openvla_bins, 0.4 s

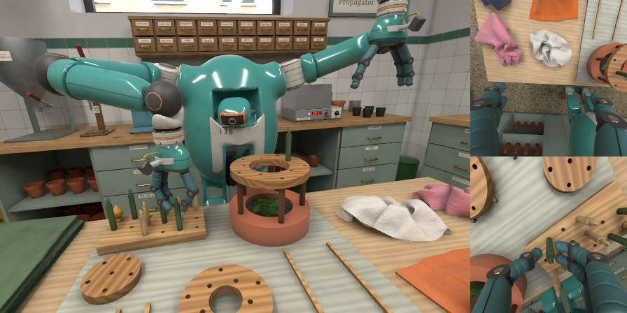R -134 110 513, 2 95 32, -92 -10 38, 19, tips 0 -18 146, 12 18 147, -12 18 147. L 380 -196 579, 5 95 30, -98 10 -17, 126, tips 0 75 145, 12 -74 147, -12 -74 147. Base. Camera 1160, -4 -95 -30

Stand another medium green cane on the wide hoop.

128 136 130 128 128 128 39 128 128 128 128 128 128 128 128 128 128 128 128 128 128 128 255 128 128 128 128 128 128 128 128 128 128 128 128
